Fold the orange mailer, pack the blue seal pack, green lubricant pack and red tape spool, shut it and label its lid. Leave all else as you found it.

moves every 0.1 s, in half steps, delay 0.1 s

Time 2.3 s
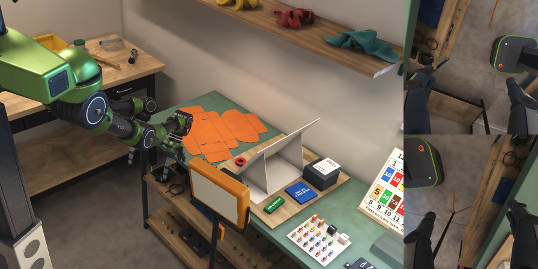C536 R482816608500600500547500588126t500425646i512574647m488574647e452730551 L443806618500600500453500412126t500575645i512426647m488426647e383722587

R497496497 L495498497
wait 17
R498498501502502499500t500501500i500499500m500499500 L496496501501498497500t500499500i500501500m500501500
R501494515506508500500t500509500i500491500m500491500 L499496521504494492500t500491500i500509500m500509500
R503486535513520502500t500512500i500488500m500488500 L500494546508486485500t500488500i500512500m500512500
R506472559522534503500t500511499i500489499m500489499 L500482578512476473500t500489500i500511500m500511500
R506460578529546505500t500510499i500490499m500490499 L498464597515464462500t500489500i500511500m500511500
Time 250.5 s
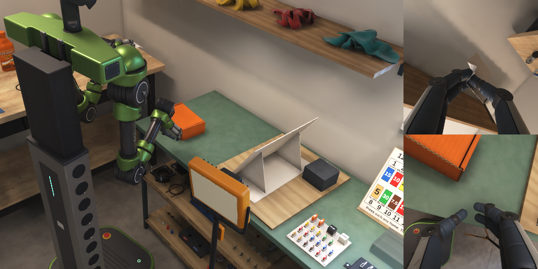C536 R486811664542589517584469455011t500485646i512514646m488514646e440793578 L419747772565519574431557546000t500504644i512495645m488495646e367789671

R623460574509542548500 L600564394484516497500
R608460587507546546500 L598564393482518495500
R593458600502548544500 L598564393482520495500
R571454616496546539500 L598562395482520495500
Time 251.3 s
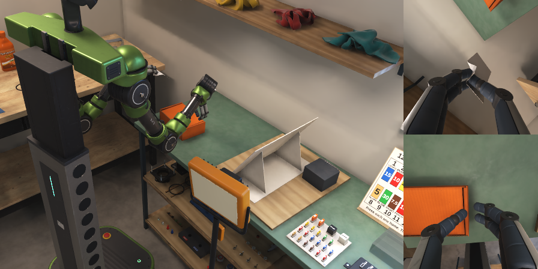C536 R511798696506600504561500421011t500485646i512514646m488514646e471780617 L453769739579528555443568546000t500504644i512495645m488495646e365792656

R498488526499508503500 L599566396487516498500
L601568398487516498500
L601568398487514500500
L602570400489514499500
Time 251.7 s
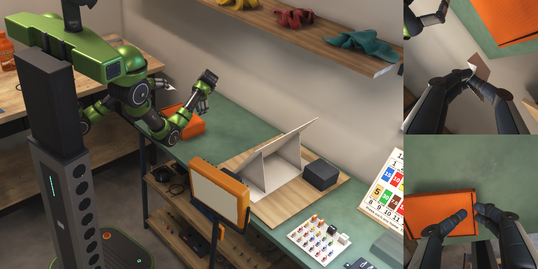C536 R511797699504600503558500418011t500485646i512514646m488514646e472778620 L469780722583531546448572545000t500504644i512495645m488495646e365792654

L599568405489512499500
L587560417492510501500
R497498499 L567546434494508500500
L539528458
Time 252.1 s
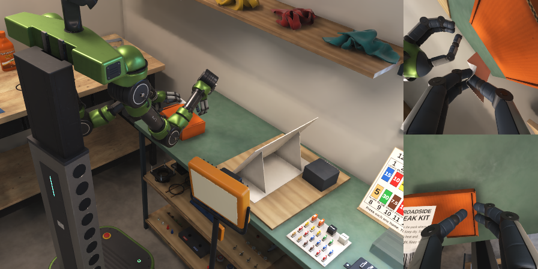C536 R511797699504600503558500418011t500485646i512514646m488514646e472778620 L485790708585533540450574544000t500504644i512495645m488495646e370792653

hold
L504504492498502501500
hold
hold
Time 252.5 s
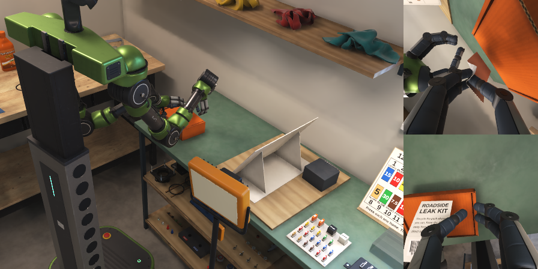C536 R511797699504600503558500418011t500485646i512514646m488514646e472778620 L487792705586534539451575544000t500504644i512495645m488495646e371792653

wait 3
L496498499
hold
L496498501
hold
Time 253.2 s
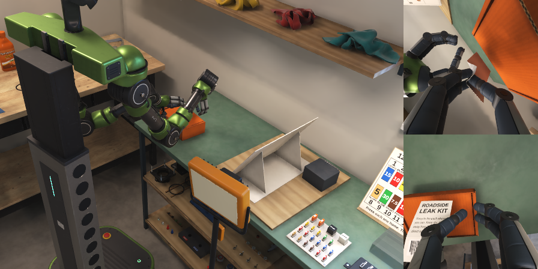C536 R511797699504600503558500418011t500485646i512514646m488514646e472778620 L487792706586534538450575544000t500504644i512495645m488495646e371792653

Lm500505497
hold
hold
L499516490505494503500
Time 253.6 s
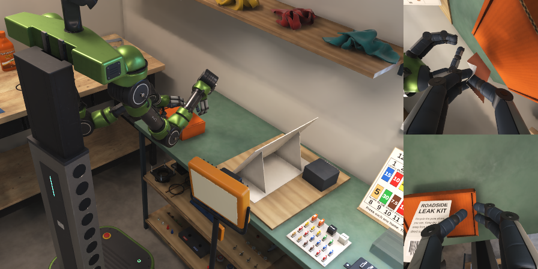C536 R511797699504600503558500418011t500485646i512514646m488514646e472778620 L487792706586534538450575544000t500504644i512495645m488496646e371792653

L501532483507490508500
L498540480502490514500
L493534483495494518500
L487526487488498523500
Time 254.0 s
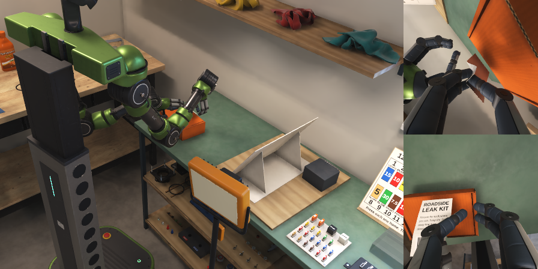C536 R511797699504600503558500418011t500485646i512514646m488514646e472778620 L487797704582537543445571543000t500504644i512495645m488496646e372791653

L486524488481500527500
L487522492480500528500
L489520493478500530500
L494516496480500530500
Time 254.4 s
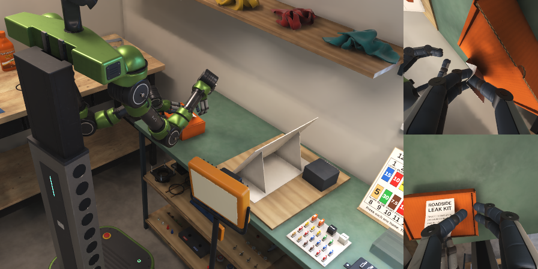C536 R511797699504600503558500418011t500485646i512514646m488514646e472778620 L485802702576553539435567536000t500504644i512495645m488496646e376790654

L497512497481500527500
L500510500483500525500
L500508500485500519500
L498504501490500514500
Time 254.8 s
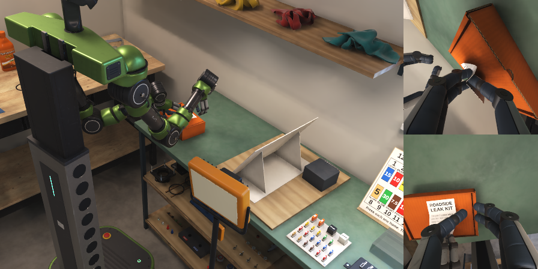C536 R511797699504600503558500418011t500485646i512514646m488514646e472778620 L484804702567567533425560530000t500504644i512495645m488496646e384788657

hold
L497500499
hold
hold
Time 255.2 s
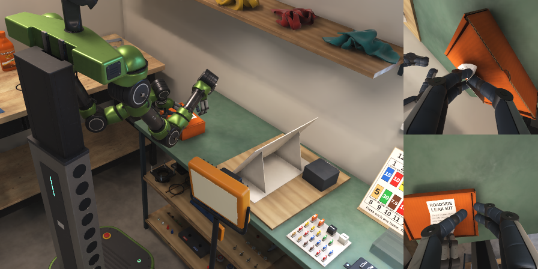C536 R511797699504600503558500418011t500485646i512514646m488514646e472778620 L484805702563571530423557528000t500504644i512495645m488496646e385788657

hold
R480504521498486501500t500497500i500503500m500503500
R459512543498472501500
R444520560496460499500
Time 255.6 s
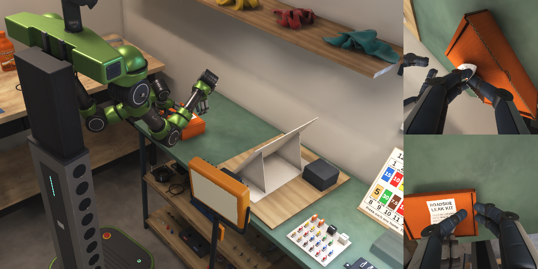C536 R510798700504600503561500420014t500484646i512515646m488515646e472777622 L484805702563571530423557528000t500504644i512495645m488496646e386788657

R439526564496456499500
R442538561496454499500
R448548553496454499500
R462552538496460499500
